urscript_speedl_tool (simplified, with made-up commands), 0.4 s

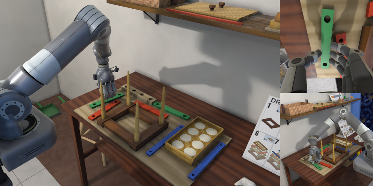R -193 724 1164, 0 100 0, 63 0 -78, 25, tips 0 -27 176, 30 21 178, 0 21 178, -30 21 178. Camera 786, 1 52 85, 100 -2 0

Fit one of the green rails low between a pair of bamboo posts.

speedl(in_tool([0.001, 0.000, 0.004, 0.00, 0.00, 0.00]), a=5)
rq_move(222)
set_thumb([0.000, 0.003, 0.000])
set_index([0.000, 0.002, -0.001])
set_middle([0.000, 0.002, -0.001])
set_ring([0.000, 0.002, 0.000])
